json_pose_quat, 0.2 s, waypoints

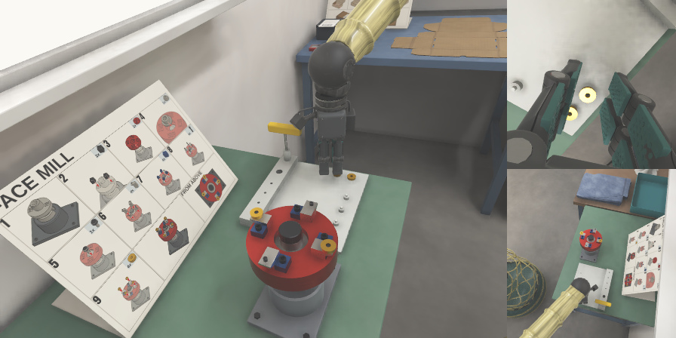R 719 -185 47, 0 0 -100, 16 -99 0, 32. Base. Camera 658 434 522, 30 -73 -61, -95 -28 -14
{"arm": {"position": [0.719, -0.185, 0.047], "rotation": [0.001, 0.997, 0.080, 0.000], "gripper": 0.032}, "base": [0.000, 0.000, 0.000]}

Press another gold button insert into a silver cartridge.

{"arm": {"position": [0.719, -0.185, 0.044]}}
